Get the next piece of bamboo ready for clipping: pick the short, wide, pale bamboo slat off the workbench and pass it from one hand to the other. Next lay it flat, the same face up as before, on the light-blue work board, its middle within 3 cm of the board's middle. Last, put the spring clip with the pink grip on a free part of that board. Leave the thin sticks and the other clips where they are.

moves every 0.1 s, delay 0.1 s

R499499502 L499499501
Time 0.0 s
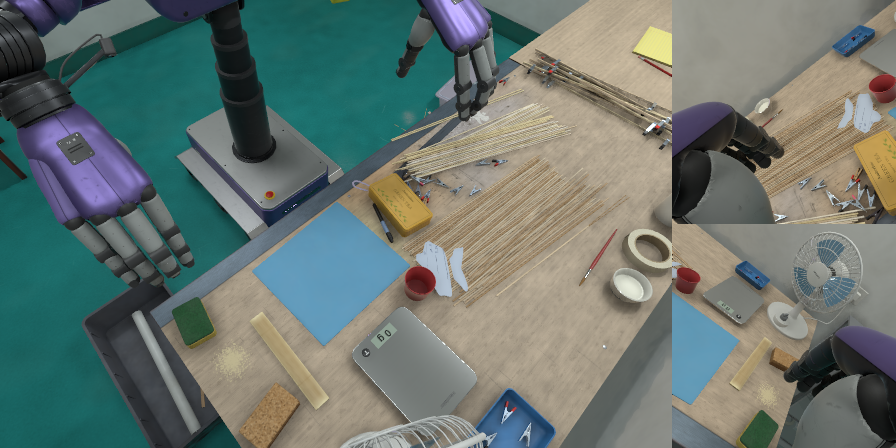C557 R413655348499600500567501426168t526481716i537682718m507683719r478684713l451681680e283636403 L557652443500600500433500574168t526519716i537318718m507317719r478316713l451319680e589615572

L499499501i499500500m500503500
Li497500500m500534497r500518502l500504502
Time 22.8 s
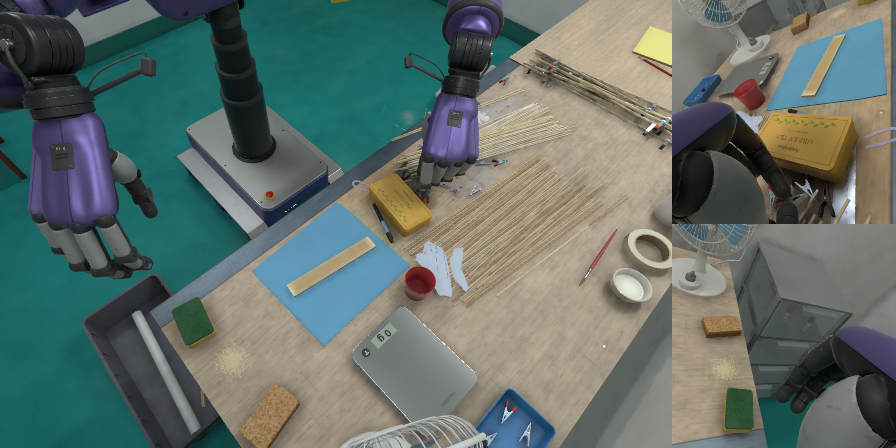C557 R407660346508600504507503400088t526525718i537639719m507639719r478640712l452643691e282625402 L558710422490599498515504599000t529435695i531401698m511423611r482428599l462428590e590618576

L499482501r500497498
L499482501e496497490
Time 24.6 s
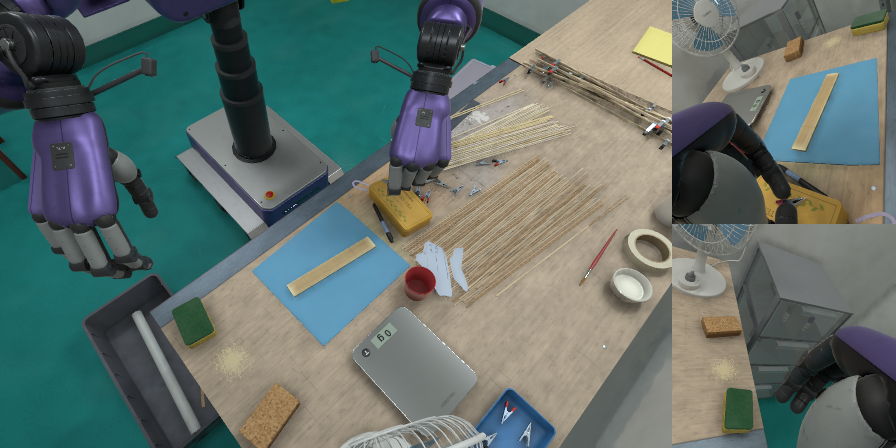C557 R407660346508600504507503400088t526525718i537639719m507639719r478640712l452643691e282625402 L531697404491600500515502599000t527435696i531401698m511421609r483425598l461427589e578608555

L454500471498500497500e469507460
L454504472e468508462
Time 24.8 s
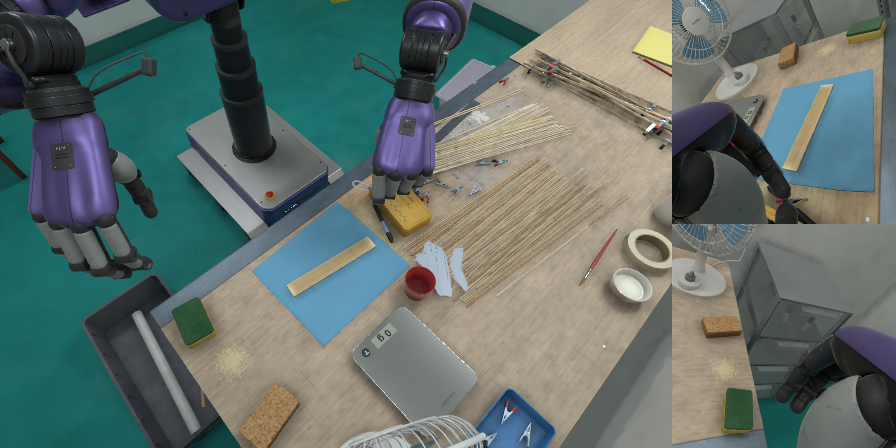C557 R407660346508600504507503400088t526525718i537639719m507639719r478640712l452643691e282625402 L521698398493600500515501599000t527435696i531401698m511421609r483425598l461427589e572608546

L454506472
L458509473497500498500
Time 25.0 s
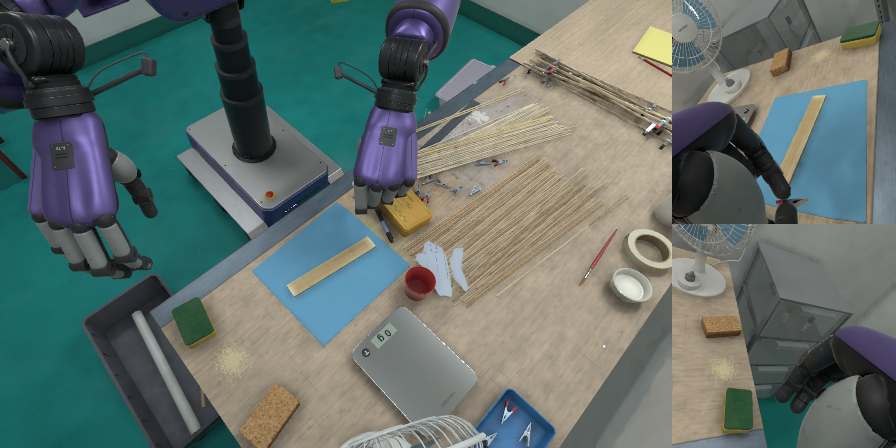C557 R407660346508600504507503400088t526525718i537639719m507639719r478640712l452643691e282625402 L511699392493600501515501599000t527435696i531401698m511421609r483425598l461427589e564608539

L462512476
L469516481e473518477
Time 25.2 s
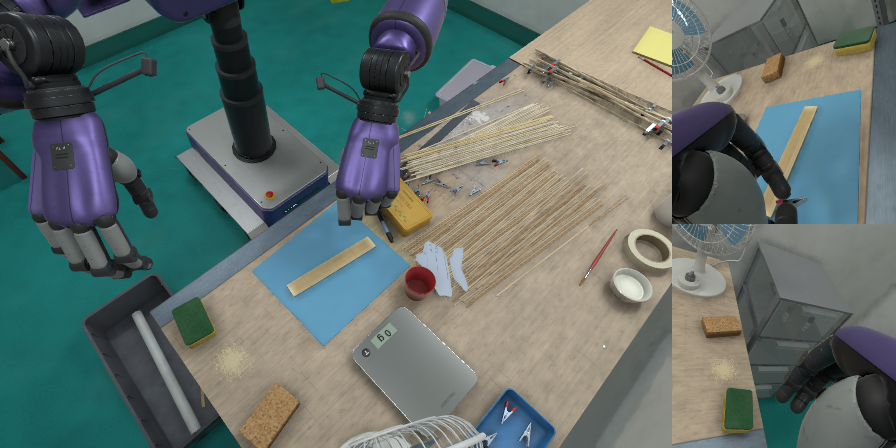C557 R407660346508600504507503400088t526525718i537639719m507639719r478640712l452643691e282625402 L503702386495600501516500599000t527435696i531401698m511421609r483425598l461427589e557610532

L477520487
L485522492
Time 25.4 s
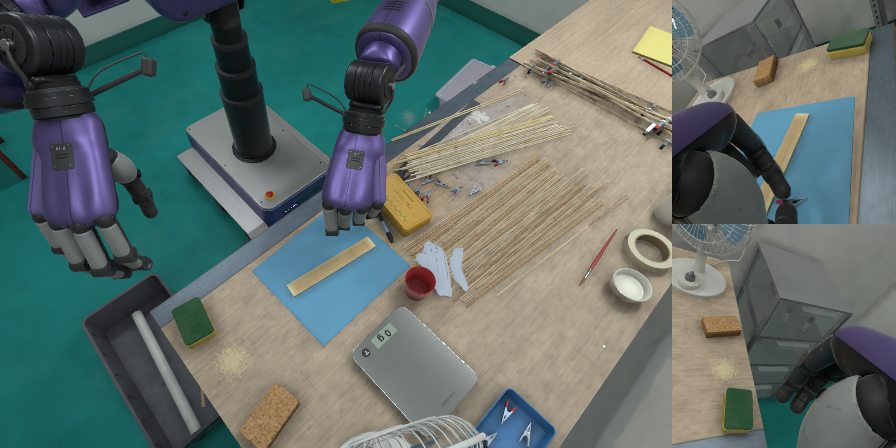C557 R407660346508600504507503400088t526525718i537639719m507639719r478640712l452643691e282625402 L498707383495600501516500599000t527435696i531401698m511421609r483425598l461427589e552612528

L492521497e493535497
L497517500e497538501
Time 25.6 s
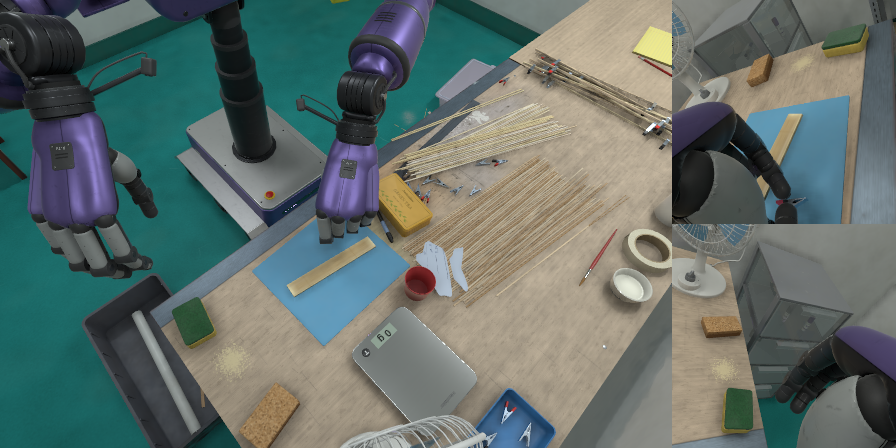C557 R407660346508600504507503400088t526525718i537639719m507639719r478640712l452643691e282625402 L496711381495600500516501599000t527435696i531401698m511421609r483425598l461427589e551617527

L499514502e497532502
L499508501e495523500
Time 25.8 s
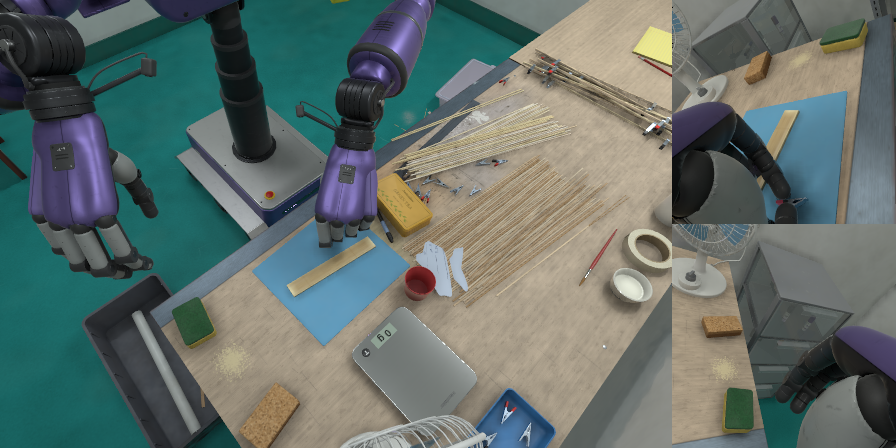C557 R407660346508600504507503400088t526525718i537639719m507639719r478640712l452643691e282625402 L496715381495600499515502599000t527435696i531401698m511421609r483425598l461427589e551622528

Le494515498
Lt501494497
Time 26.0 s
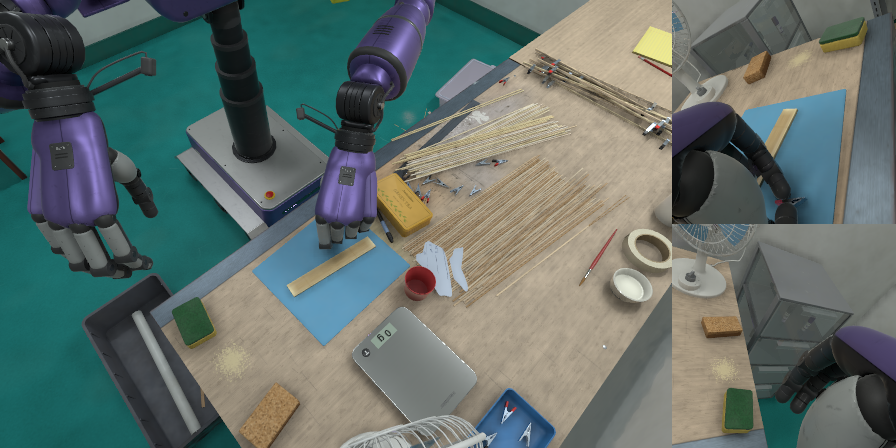C557 R407660346508600504507503400088t526525718i537639719m507639719r478640712l452643691e282625402 L496715381495600498516503599000t527435696i531401698m511421609r483425598l461427589e551623528

hold
hold
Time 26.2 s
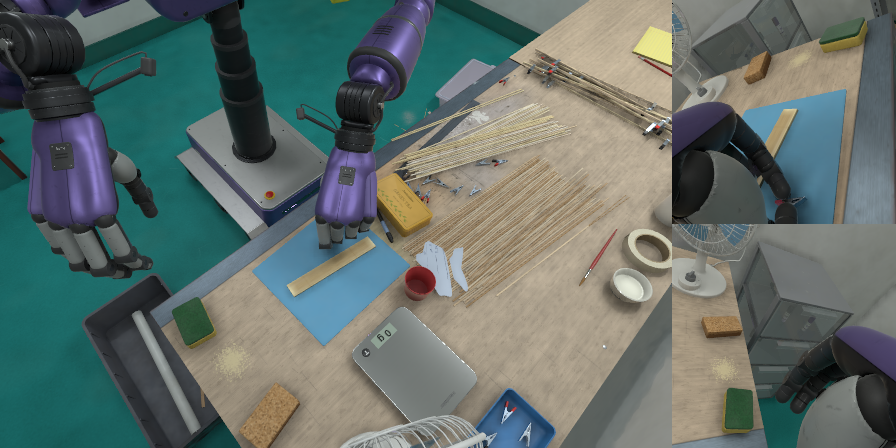C557 R407660346508600504507503400088t526525718i537639719m507639719r478640712l452643691e282625402 L496715381495600498516503599000t527435695i531401698m511421609r483425598l461427589e551624528

Lt501497499i501503499
Lt500500501i500501500
Lt500502500i500498500
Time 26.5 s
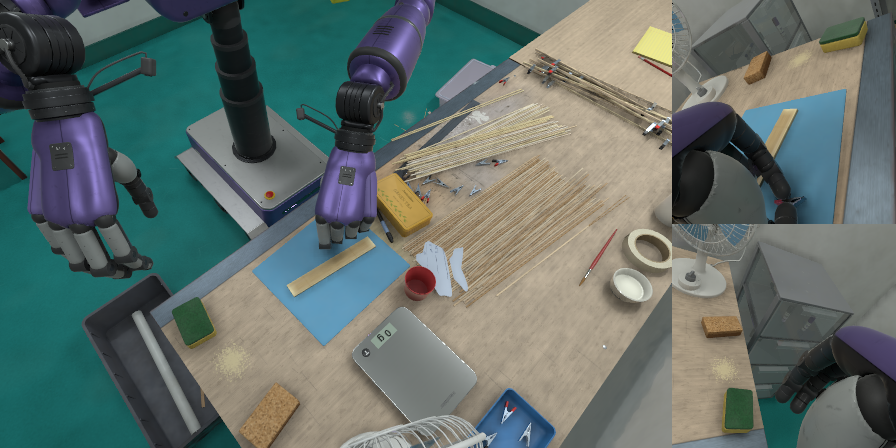C557 R407660346508600504507503400088t526525718i537639719m507639719r478640712l452643691e282625402 L496716381495600498516503599000t527435696i531401698m511421609r483425598l461427589e551624528

Lt500503500i499497500
Lt500505500i499495500
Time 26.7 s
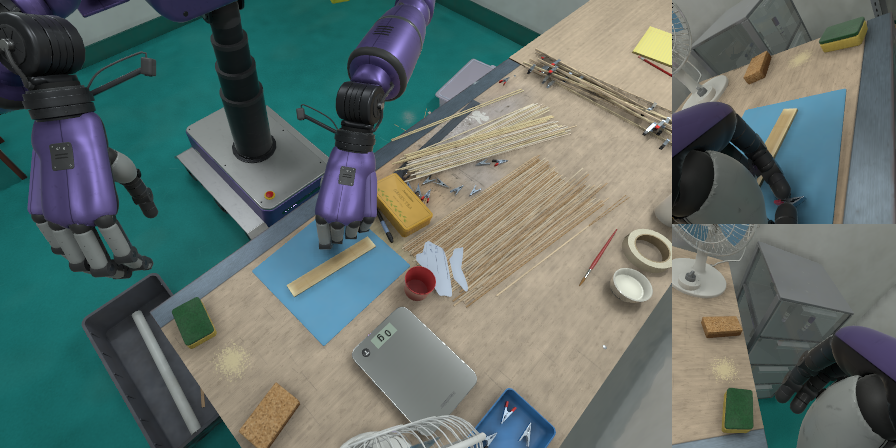C557 R407660346508600504507503400088t526525718i537639719m507639719r478640712l452643691e282625402 L496716381495600498516503599000t527437696i531400698m511421609r483425598l461427589e551624528

Lt501506500i499494500m500501505r500501503l500501503
Lm500501510r500505506l502505505
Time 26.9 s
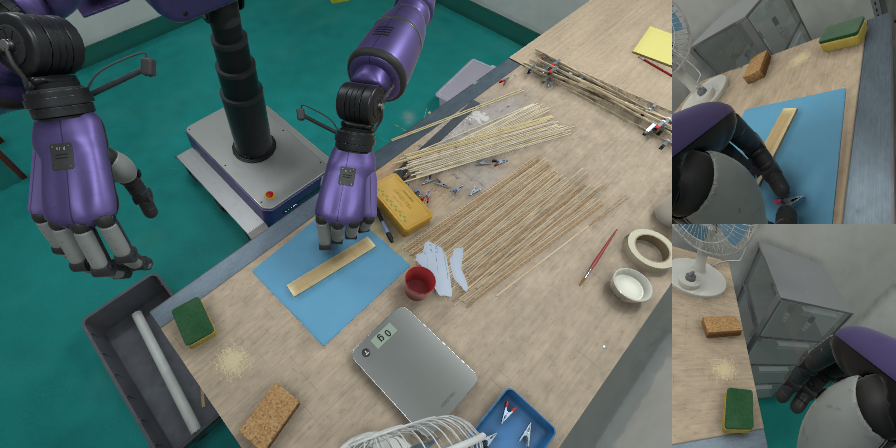C557 R407660346508600504507503400088t526525718i537639719m507639719r478640712l452643691e282625402 L496716381495600498516503599005t527440696i530396698m511421610r483425598l461427589e551624528

Lt502502500m500501510r500503510l501502507
Lm500501507r500501506l501501505
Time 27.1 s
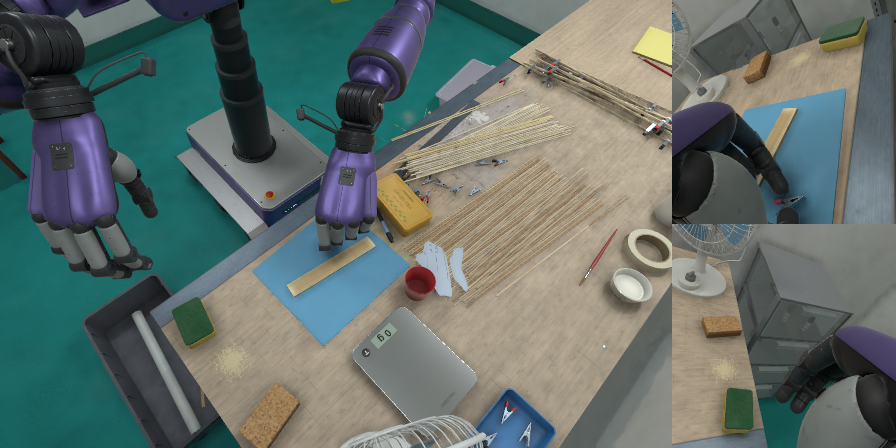C557 R407660346508600504507503400088t526525718i537639719m507639719r478640712l452643691e282625402 L496716381495600498516503599008t528442696i530394698m511422618r483429604l462431594e551624528

Lt501500500m500500504r500501504l501501509
L499494502t500507500i499493500m500500504r500500504
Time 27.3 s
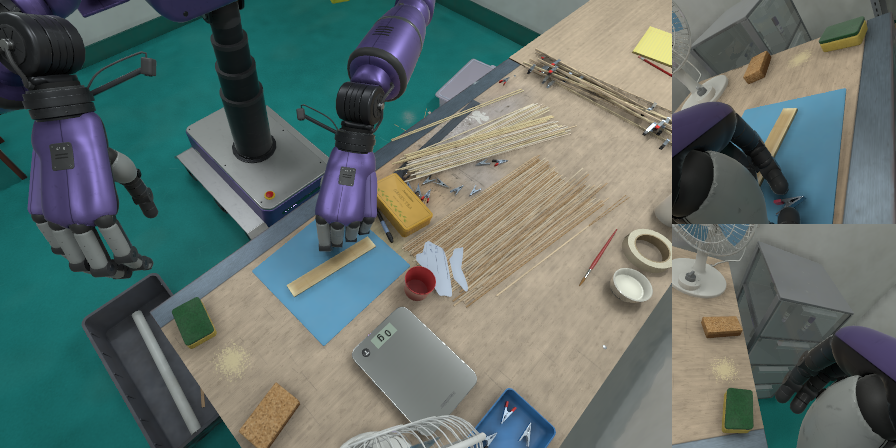C557 R407660346508600504507503400088t526525718i537639719m507639719r478640712l452643691e282625402 L496716381495600498516503599008t529442696i530393698m511423621r483429607l462431598e551624528

L499486502t500513500i499488500m500500504l501501506
L499477504m499500504r500500504
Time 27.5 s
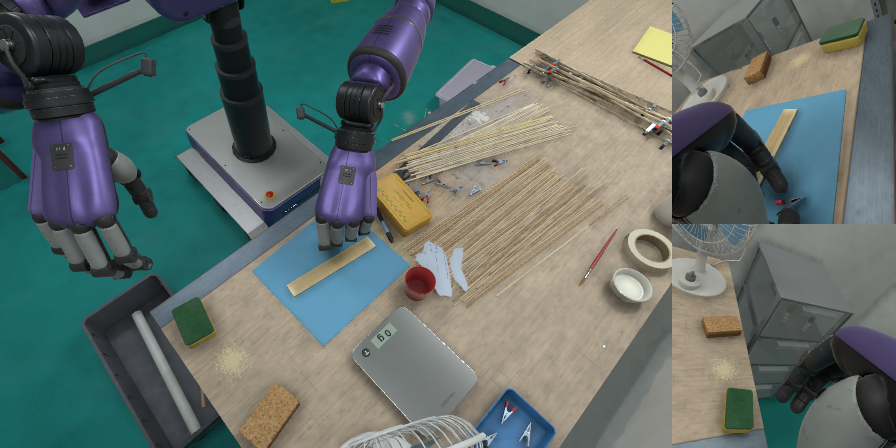C557 R407660346508600504507504400088t526525718i537639719m507639719r478640712l452643691e282625402 L496714381495600498515503599013t529445696i530390698m511423623r483429610l463432602e551623528

L499470507i499494500m499500504r500500504l500500502
L500465511t500502500m500501505e504487502
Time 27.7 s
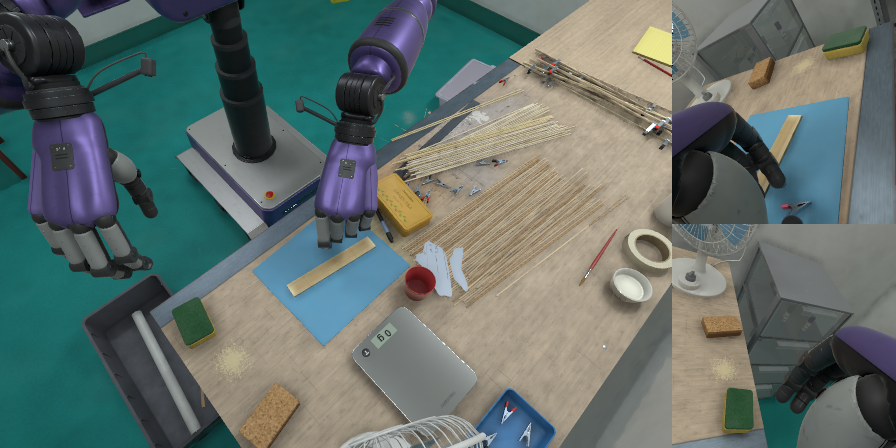C557 R407660346508600504507504400088t526525718i537639719m507639719r478640712l452643691e282625402 L496707382495600497515504599026t529455696i529382698m511423626r483429613l463432604e554619530

L500461517m500500503r499500503e509483507
L501460524501500500500m500501503l501500500e512484509
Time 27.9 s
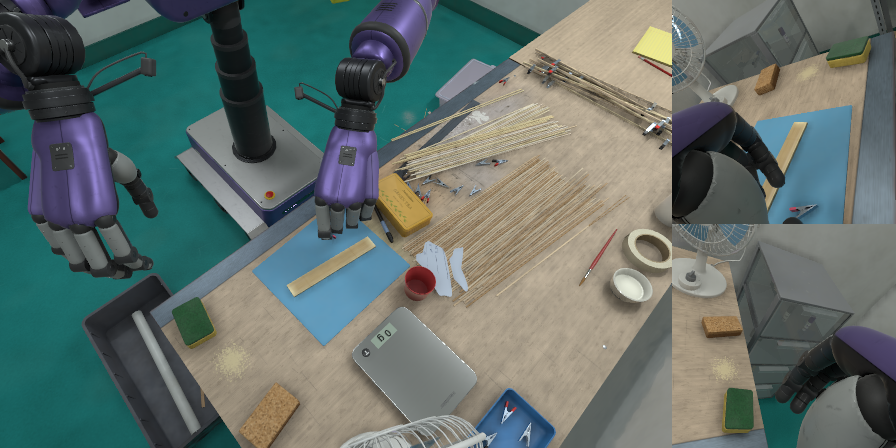C557 R407660346508600504507504400088t526525718i537639719m507639719r478640712l452643691e282625402 L496699386495600496515505599027t529455696i529381698m511424629r483429614l462432605e558614532

L501461530m500500501e516485515
L502465533e516487516
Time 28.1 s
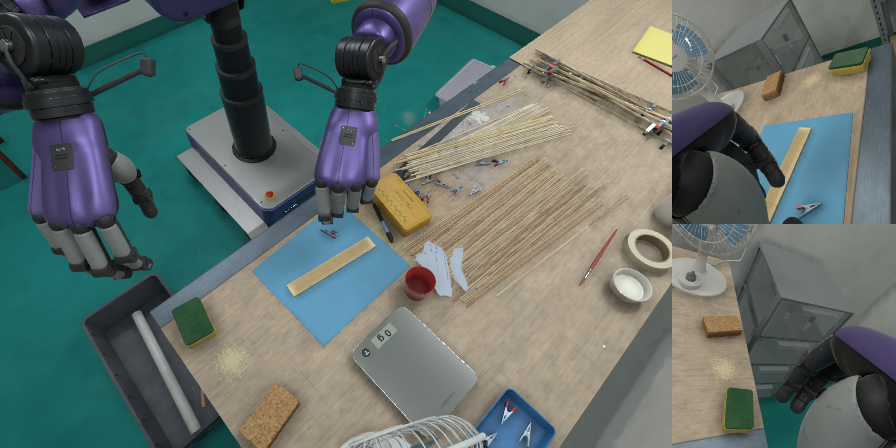C557 R407660346508600504507504400088t526525718i537639719m507639719r478640712l452643691e282625402 L496690392495600495514506599026t529455696i529381698m511424630r482430615l463432605e563608537

L502471534e514489515
L501477531
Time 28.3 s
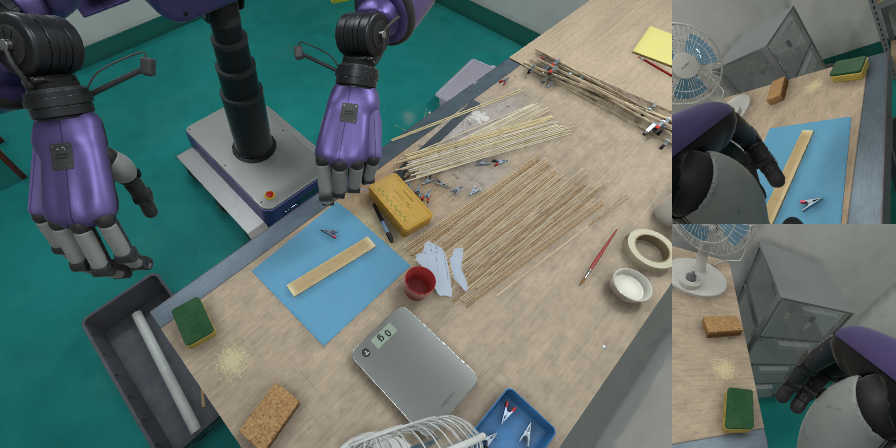C557 R407660346508600504507504400088t526525718i537639719m507639719r478640712l452643691e282625402 L497683399495600494514507599026t529455696i529381698m511424630r482430615l463432605e568604543

L501482527
L501490519
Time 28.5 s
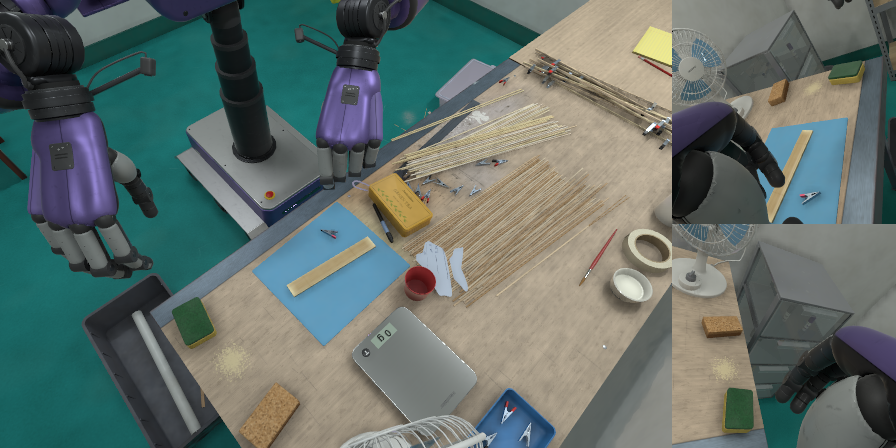C557 R407660346508600504507504400088t526525718i537639719m507639719r478640712l452643691e282625402 L497679405495600494514507599026t529455696i529381698m511424630r482430615l463432605e572601547

L500496509
hold
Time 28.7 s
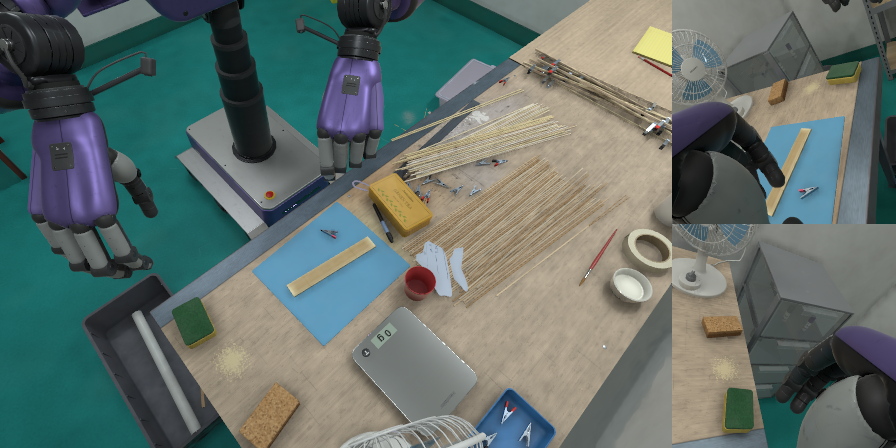C557 R407660346508600504507504400088t526525718i537639719m507639719r478640712l452643691e282625402 L498678408495600495515506599026t529455696i529381698m511424630r482430615l463432605e573601548

hold
hold
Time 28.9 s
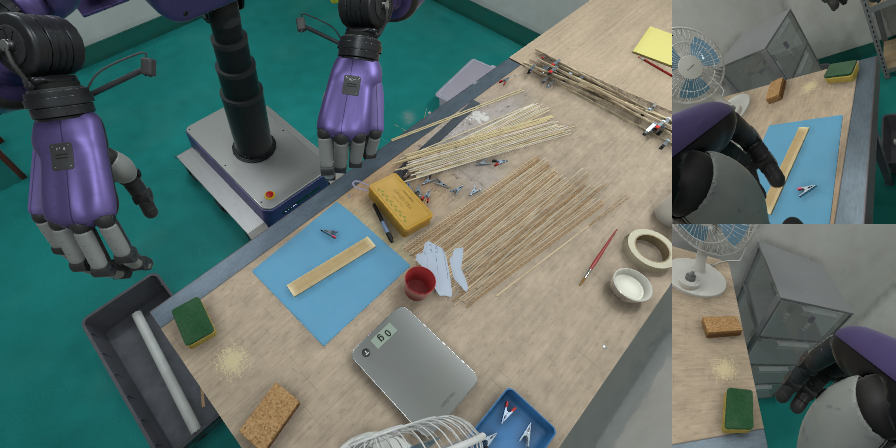C557 R407660346508600504507503400088t526525718i537639719m507639719r478640712l452643691e282625402 L497678407495600497515504599026t529455696i529381698m511424630r482430615l463432605e572601547

hold
hold
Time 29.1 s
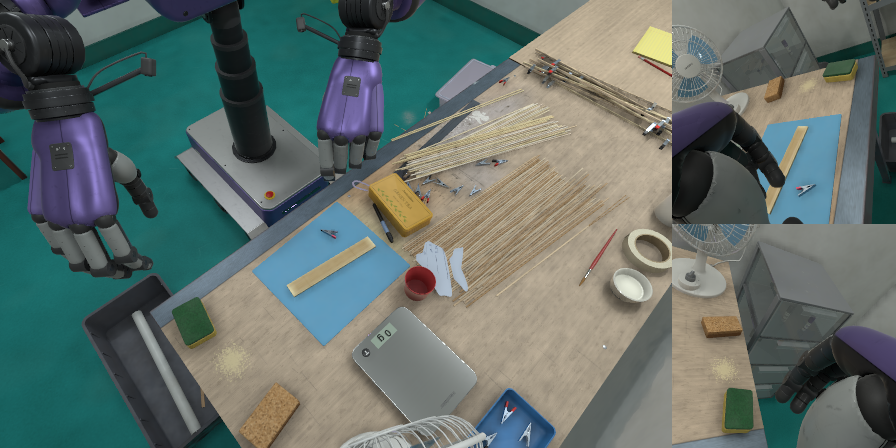C557 R407660346508600504507503400088t526525718i537639719m507639719r478640712l452643691e282625402 L497678408495600497515503599026t529455696i529381698m511424630r482430615l463432605e572601547

hold
hold
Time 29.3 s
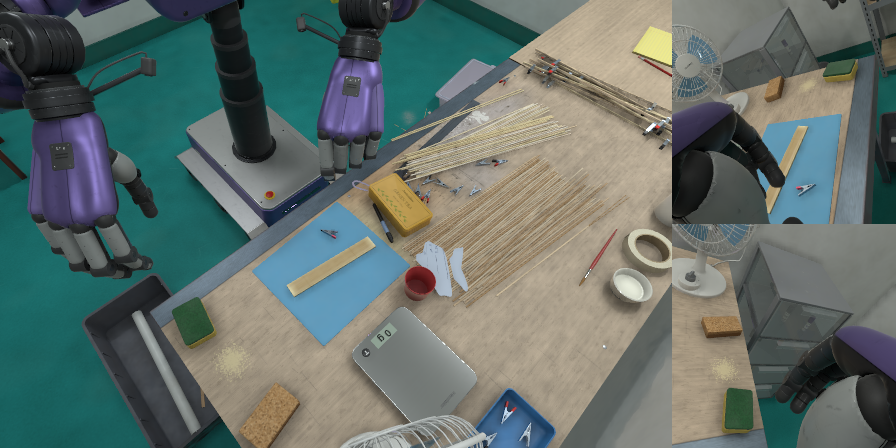C557 R407660346508600504507503400088t526525718i537639719m507639719r478640712l452643691e282625402 L497678408495600497515503599026t529455696i529381698m511424630r482430615l463432605e572601547

hold
hold
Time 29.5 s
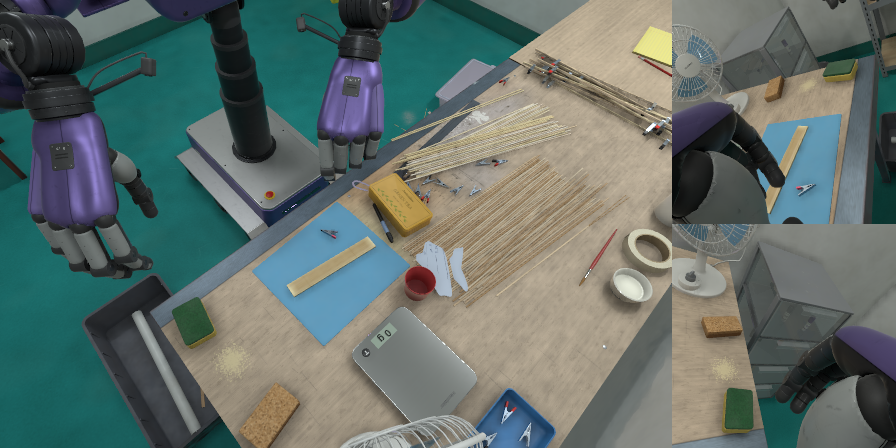C557 R407660346508600504507503400088t526525718i537639719m507639719r478640712l452643691e282625402 L497678408495600497515503599026t529455696i529381698m511424630r482430615l463432605e572601547

hold
hold
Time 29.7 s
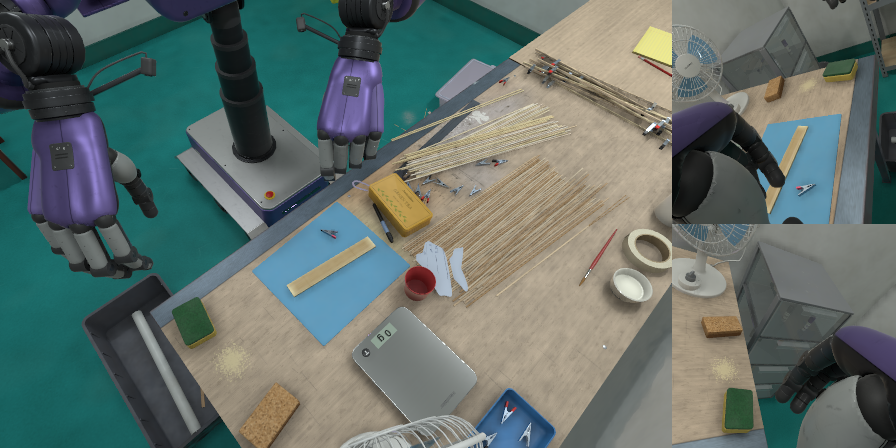C557 R407660346508600504507503400088t526525718i537639719m507639719r478640712l452643691e282625402 L497678408495600497515503599026t529455696i529381698m511424630r482430615l463432605e572601547

done
